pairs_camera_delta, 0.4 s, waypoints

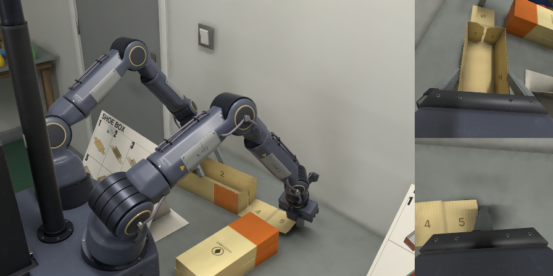R 294 270 1412, 21 69 70, 78 31 -54, 0. L 16 106 1553, 42 91 -6, -64 25 -73, 110. Base. Camera 947, 1 -87 -49

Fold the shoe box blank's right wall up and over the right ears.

R: position x=-12 y=-28 z=-5 rotation rx=+4.6 ry=-3.0 rz=+4.9 grip=+1 | L: position x=+0 y=+5 z=+3 rotation rx=+1.3 ry=+0.1 rz=-0.5 | base forward=+0 left=+0 turn_left=+0.0
